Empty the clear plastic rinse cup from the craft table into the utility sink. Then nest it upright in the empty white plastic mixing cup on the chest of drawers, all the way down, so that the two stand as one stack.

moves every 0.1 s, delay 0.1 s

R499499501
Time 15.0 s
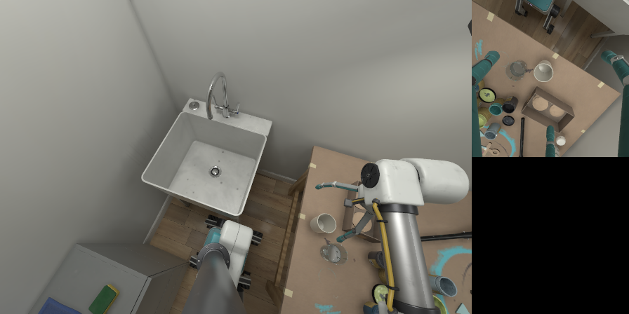C564 R590650278500600500530500595175t500404700i583548700m417548700e559591193 E609564

R500502500499497498500t500506500i495497500m505497500
R500505497498493496500t500512500i490494500m510494500
R502512493496486492500t500512500i490494500m510494500
R503518489494479489500t500511500i491495500m509495500
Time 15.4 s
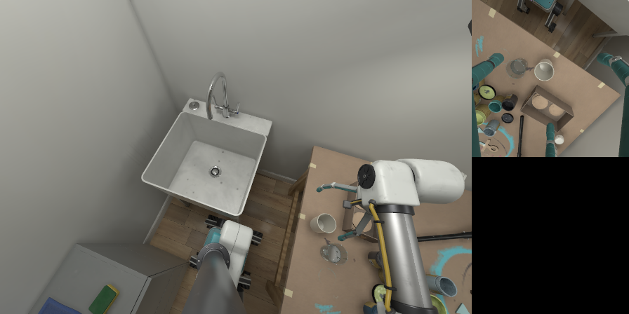C564 R591652277504600498523501597156t500415700i573542700m427542700e559591192 E609564

R507523487493474486500t500511500i490495500m510495500
R511524487492471484500t500510500i491495500m509495500e503504483
R517525489492470484500t500511501i485492502m515492502e504506483
R523526490492470484500t500501500i500499500m500499500e505508484
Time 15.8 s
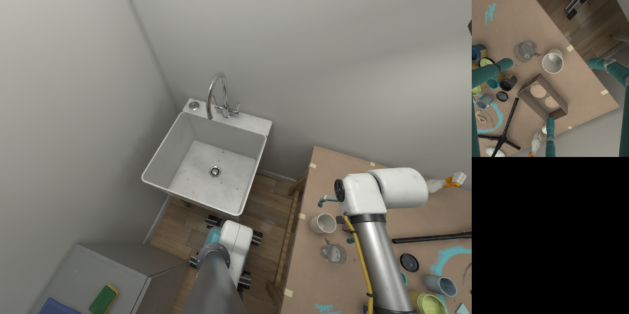C564 R596660273522597494493507599128t500429700i561535700m439535700e561593187 E609564

R530527491492470484500t500505500i494496500m506496500
R535527492492470483500t500498499i504502498m496502498
R538526491492470483500
R539526488492470483500
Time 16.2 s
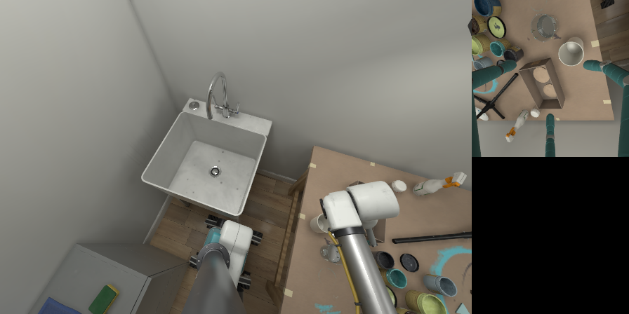C564 R609668270541591497462520590127t500430700i560535699m440535699e563597182 E609564

R539527484492470483500
R538527480492470483500e506522461
R535527478492470484500e503521459
R531527477492470484500
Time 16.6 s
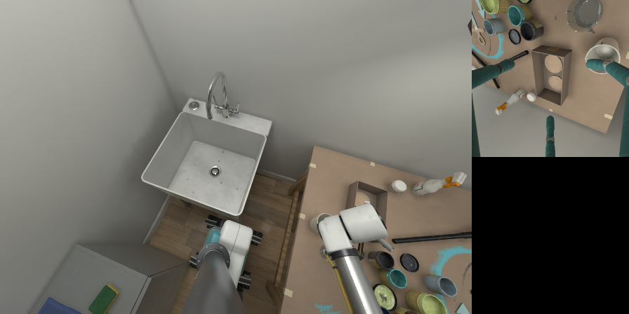C564 R625678264559581508437539568129t500429699i562535699m438535699e566604171 E609564

R526527477492470483500
R521528478492470483500
R515527478492470483500
R508527479492470484500
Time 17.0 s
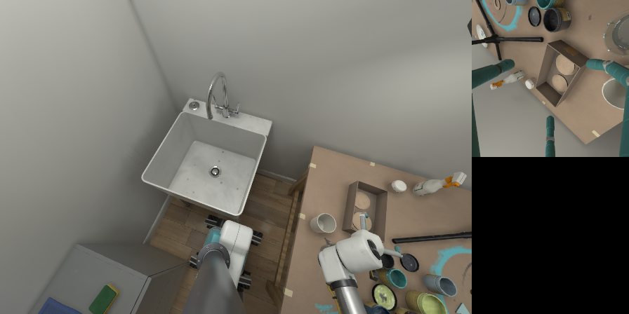C564 R633686257568570524428557540129t500429699i562535699m438535699e566613155 E609564

R500527478492470484500
R493527476492470483500
R486527474492470483500
R479527473492470483500
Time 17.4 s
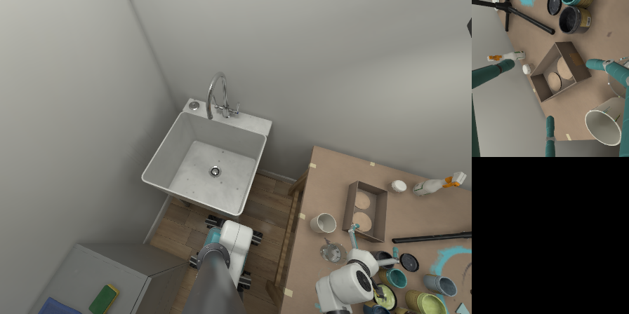C564 R631695250569560541432572510129t500429699i562535699m438536699e561625138 E609564

R473527473492470484500
R470527473492470484500
R468527475493469484500
R467527476493469484500
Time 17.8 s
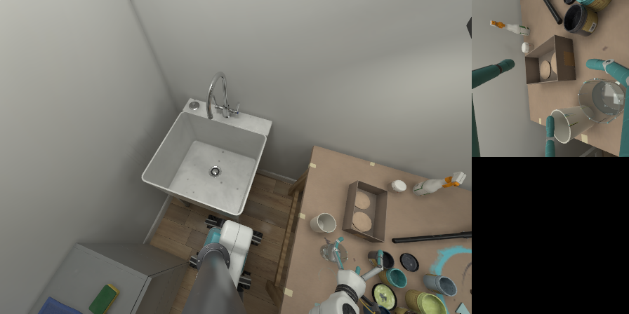C564 R623702244563552557445582485129t500429699i562535699m438536699e549638120 E609564

R467525479493471484500
R469523482493474486500
R475519486494479489500
R482513490496484492500
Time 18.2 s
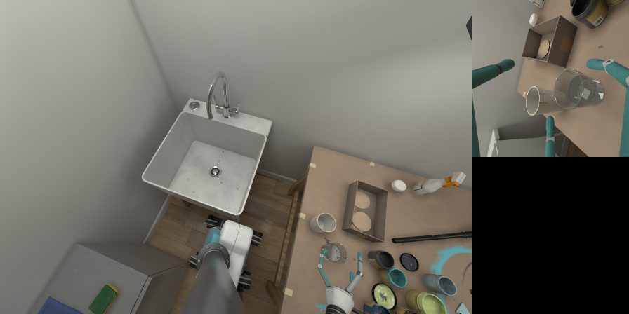C564 R612711238551547572469588464129t500429699i562535699m438536699e537648110 E609564

R489508495497490495500
R494504498
hold
hold
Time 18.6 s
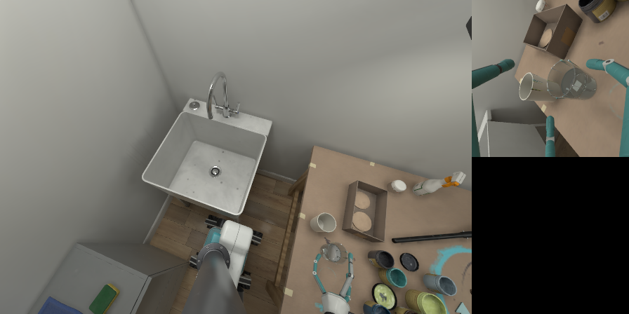C564 R609712236548547574475588460129t500429699i562535699m438536699e534649108 E609564

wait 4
R499498502
hold
hold
R499498502
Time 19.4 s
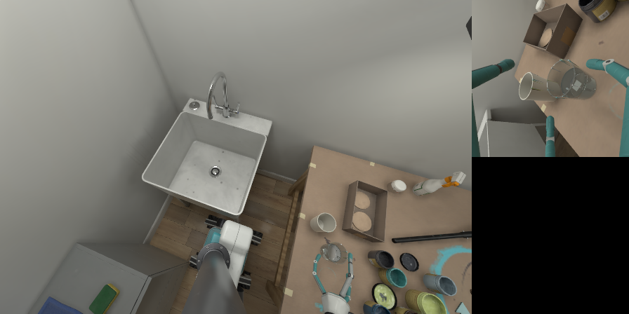C564 R609712237548547574475588460129t500429699i562535699m438536699e534649108 E609564

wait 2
R500500502t500501500i498499500m502499500
R503505506t500507500i495497500m505497500
R508511512t500511500i494497500m506497500
R512518518t500505500i494497500m506497500
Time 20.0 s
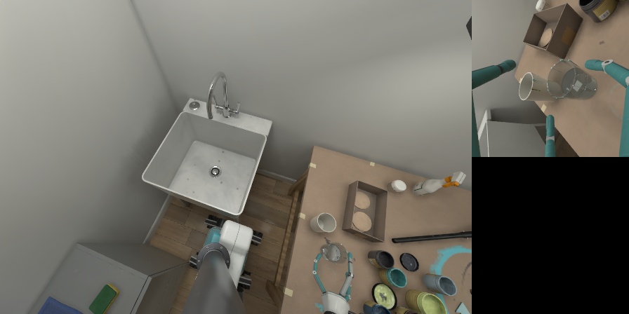C564 R610714238548547574474588460118t500436699i558533699m442533699e536650109 E609564

R514522522i498499500m502499500
R514523522t500505500i492495501m508495501
R512521520t500503500i497498500m503498500
R509516516t500504500i494497500m506497500
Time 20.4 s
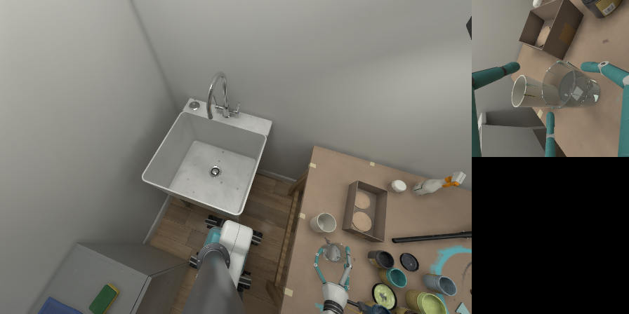C564 R615722245548547574474588460105t500441699i551529699m449529699e543658114 E609564

R506512512t500503500i498499500m502499500
R504507508t500508500i494496500m506496500
Rt500512500i490494500m510494500
R501501503t500512500i489494500m511494500
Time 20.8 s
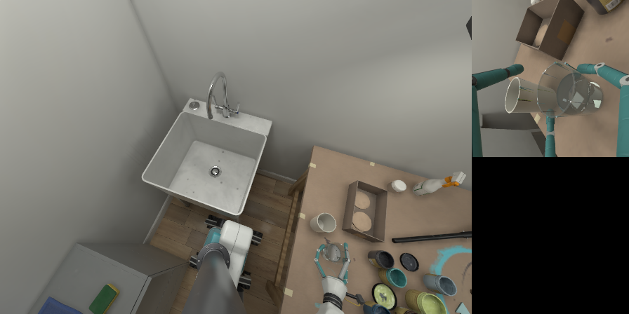C564 R616725248548547574474588460088t500451699i545525699m456525699e546661117 E609564

Rt500512500i501501500m501500500
Rt500501500i498500500m502500500
Rt500502499i492496499m508497499
Rt500505499i485493499m514493499
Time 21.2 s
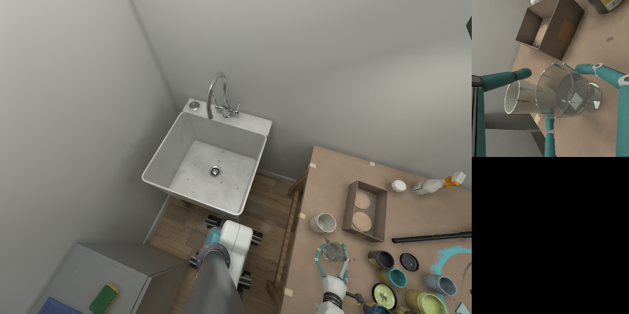C564 R617725248548547574475588460085t500457699i545525699m455525699e546662117 E609564

Rt500508498i484491498m517491498
Rt500506499
R499497501
R499493501e497496499
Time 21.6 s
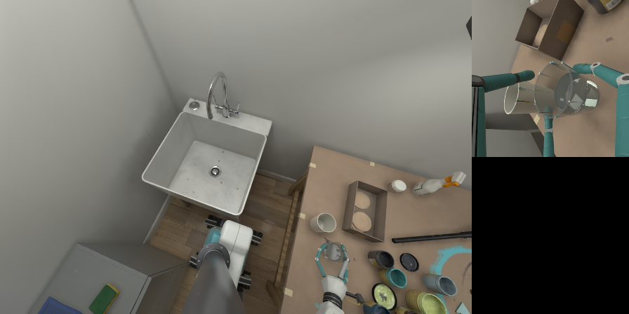C564 R617725248548547574475588460075t500465698i545521699m457521699e546662117 E609564

R499486501500500499500e496487500
R499478501e495478502
R499471502e494470503
R499466502e494464503
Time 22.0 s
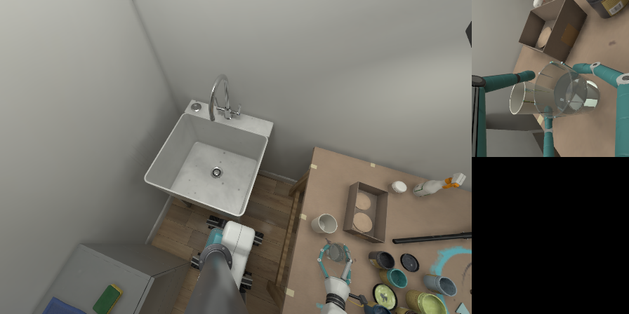C564 R622723246548546574475589461075t500465698i545521699m457521699e550661116 E609564

R499465501e494464503
R499470501e494469502
R499474501e494474502
R499475501e494476502
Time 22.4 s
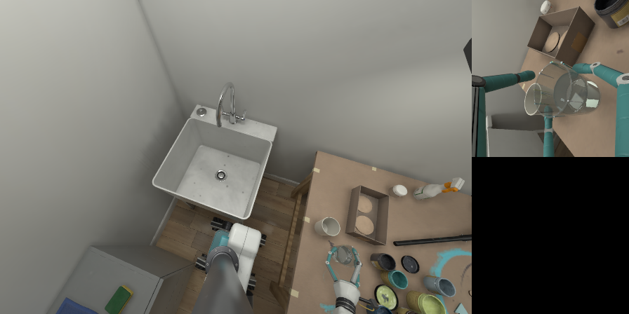C564 R628722244548547574475589461075t500465698i545521699m457521699e555658115 E609564

R500473501e494475501
R500475501e494477501
R499474501e495475501
R499476501e495478501
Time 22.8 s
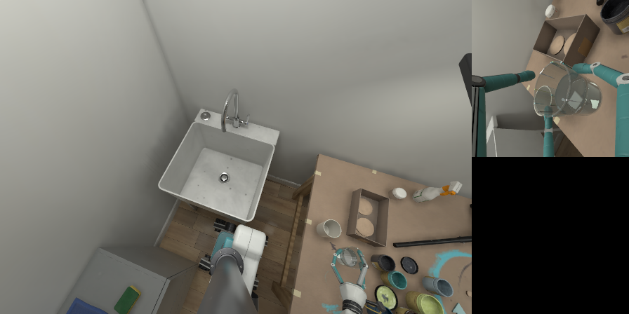C564 R633722242548547574475589461075t500465698i545521699m457521699e558657115 E609564

R499476502e495478501
R499474501e495476501
R500472501e495474501
R499471501e496473501
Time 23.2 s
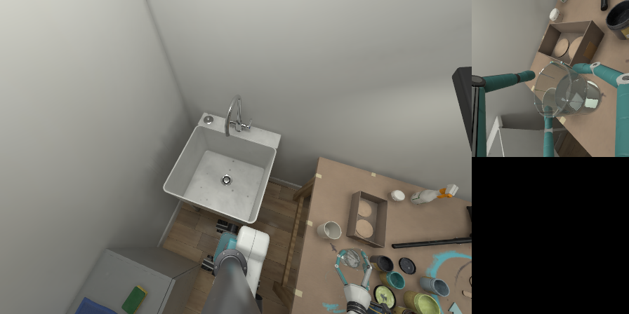C564 R637723241548547574475589461075t500465698i545521699m457521699e562659114 E609564

R499474502e496475500
R499478501e496480500
R500486501e497488500
hold
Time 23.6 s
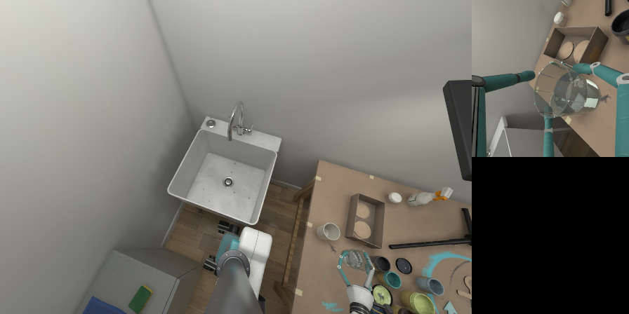C564 R639725240548547574475589461075t500465698i545521699m457521699e563659114 E609564

hold
hold
hold
hold
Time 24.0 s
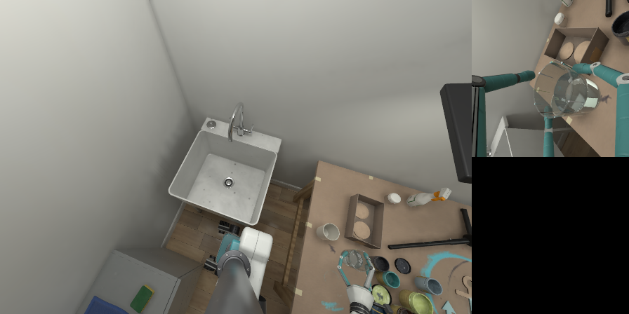C564 R640725240548547574475589461075t500465698i545521699m457521699e564659114 E609564

hold
hold
hold
hold
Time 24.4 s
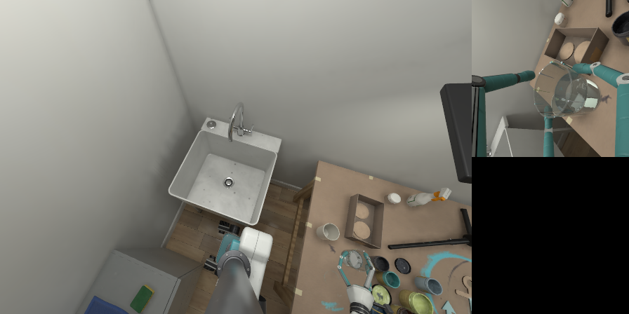C564 R640725240548547574475589461075t500465698i545521699m457521699e564659114 E609564

hold
hold
hold
hold
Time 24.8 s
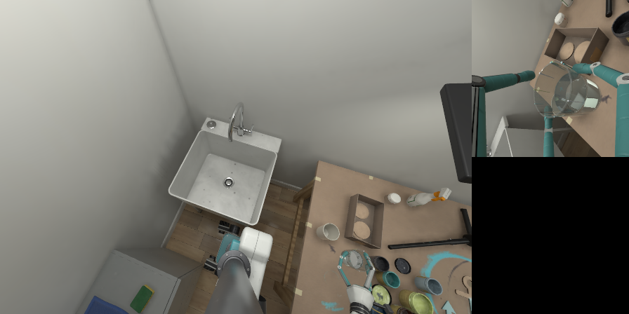C564 R640725240548547574475589461075t500465698i545521699m457521699e564659114 E609564

hold
hold
hold
hold
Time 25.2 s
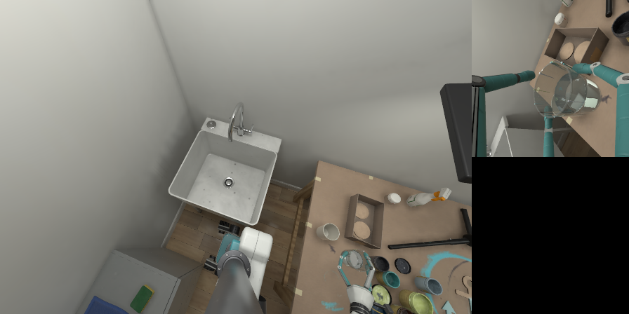C564 R640725240548547574475589461075t500465698i545521699m457521699e564659114 E609564

hold
hold
hold
hold
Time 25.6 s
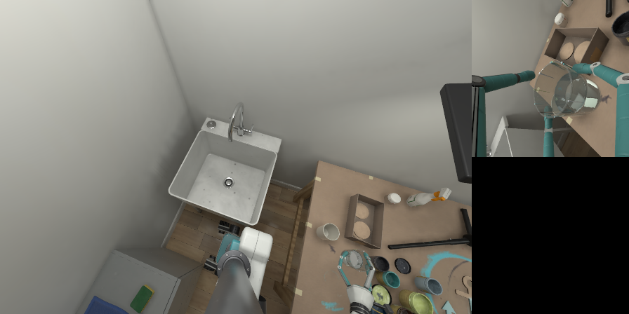C564 R640725240548547574475589461075t500465698i545521699m457521699e564659114 E609564

hold
hold
hold
hold
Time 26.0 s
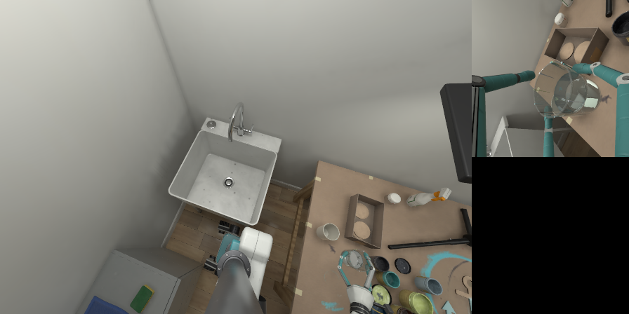C564 R640725240548547574475589461075t500465698i545521699m457521699e564659114 E609564

hold
hold
hold
hold
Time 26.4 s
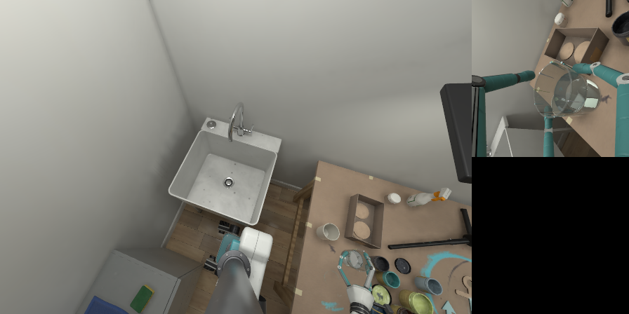C564 R640725240548547574475589461075t500465698i545521699m457521699e564659114 E609564

R492498505500498501500
R483498509500496501500t500498501i487497499m513497499
R468498516500492500500t500499501i485496499m515496499
R456498522500490500500i484495499
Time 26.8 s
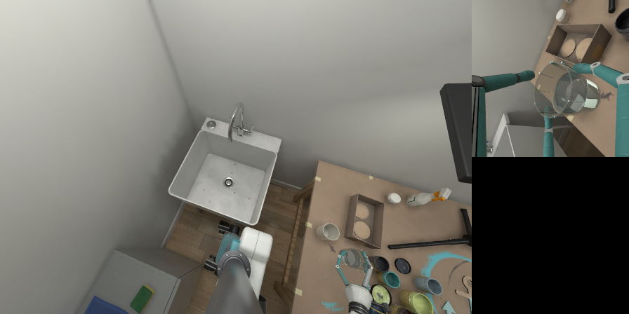C564 R633725243544547577477588459076t500464699i545521699m457521699e563659114 E609564

R448499526500488500500t500501500
R445498527500487500500m515495498
R445499528500486500500
R444498528500486500500
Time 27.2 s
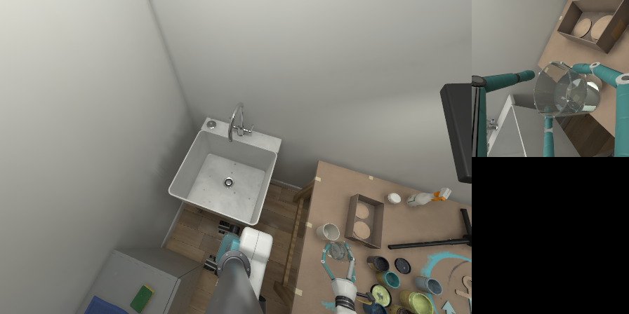C564 R615725252532547582483588457076t500464698i544521699m457521699e563659114 E609564

R444499529500486500500
R444499529500486500500
R446499531500485500500
R447498533500485500500
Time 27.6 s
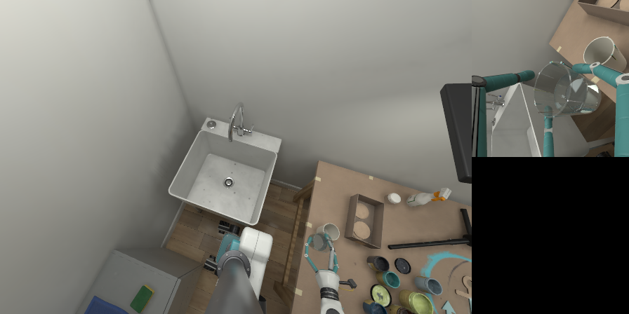C564 R598725260521546586490589455075t500464698i544521699m457521699e566659116 E609564

R449499536500484501500
R451499539500484501500
R453499540500484500500
R453499541500484500500
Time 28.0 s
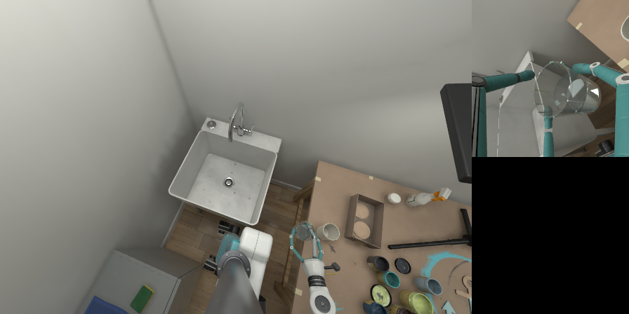C564 R580725272505546588497589454075t500464698i544521699m457521699e574659125 E609564

R452499541500484500500
R452499540499485500500
R456499537499487500500
R461499532500489500500
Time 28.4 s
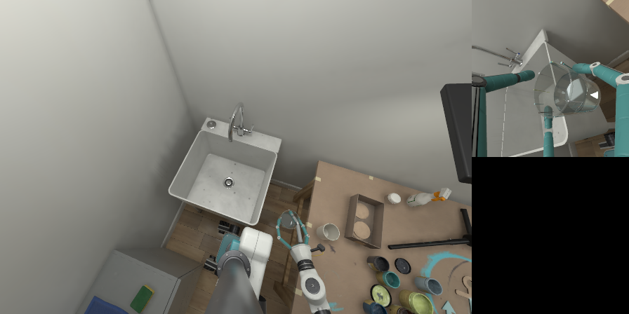C564 R562725285488547588506588454075t500464698i544521699m457521699e584658139 E609564

R469499524500492500500
R477499516500494500500
R486498509
R493499505
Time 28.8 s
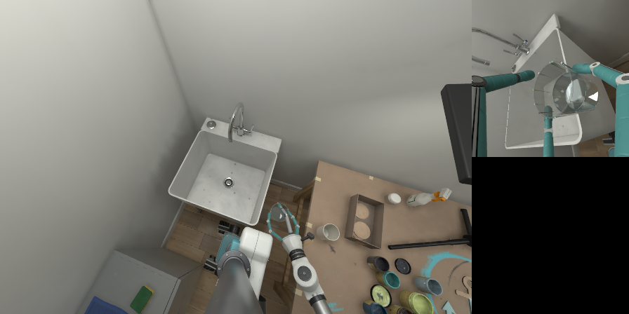C564 R554725290483547587509588454075t500464698i544521699m457521699e588658147 E609564

hold
hold
hold
hold
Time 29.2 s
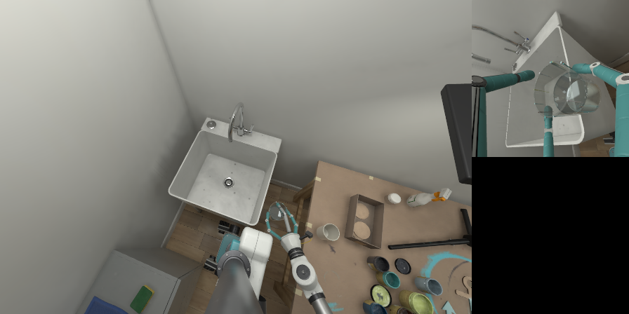C564 R554725290482547587509588454075t500464698i544521699m457521699e588658147 E609564

hold
hold
hold
hold
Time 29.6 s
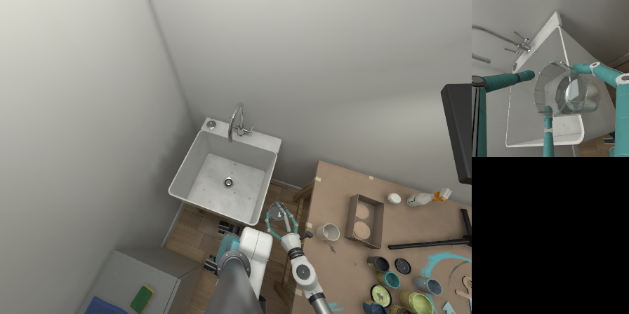C564 R554725290482547587509588454075t500464698i544521699m457521699e588658147 E609564

hold
hold
hold
hold
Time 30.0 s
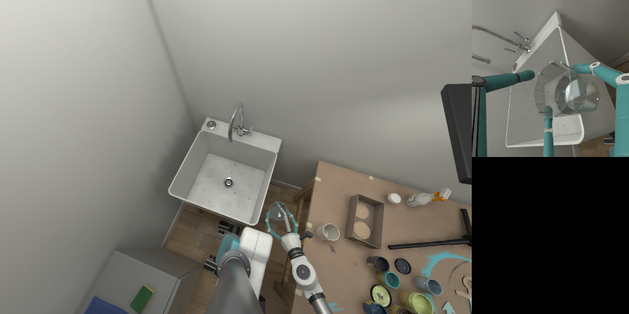C564 R554725290482547587509588454075t500464698i544521699m457521699e588658147 E609564

hold
hold
hold
hold
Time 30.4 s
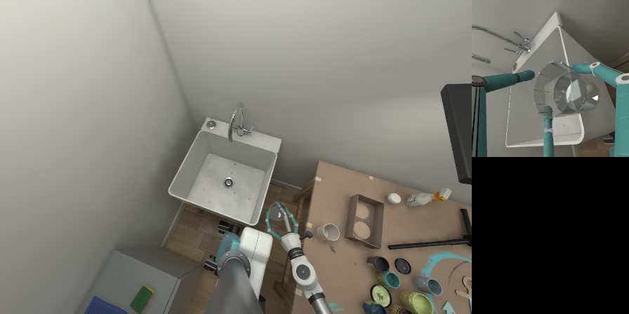C564 R554725290482547587509588454075t500464698i544521699m457521699e588658147 E609564

hold
hold
hold
hold
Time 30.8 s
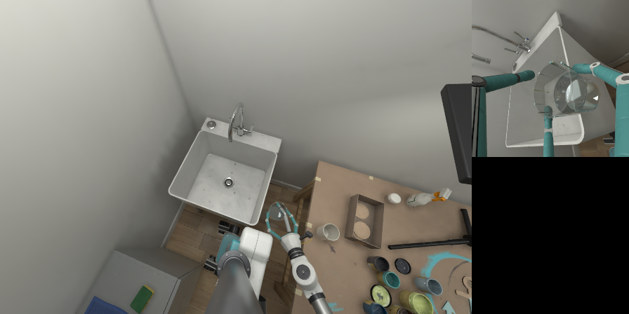C564 R554725290482547587509588454075t500464698i544521699m457521699e588658147 E609564

hold
hold
hold
hold
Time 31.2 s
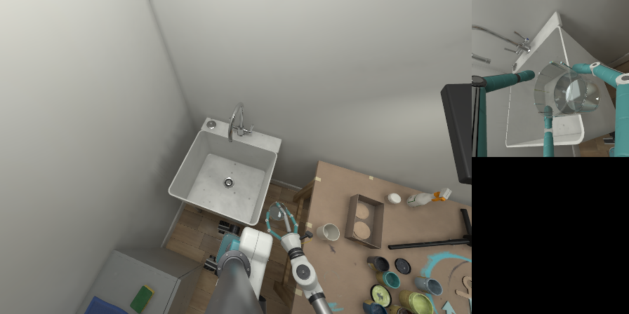C564 R554725290482547587509588454075t500464698i544521699m457521699e588658147 E609564

hold
hold
hold
hold
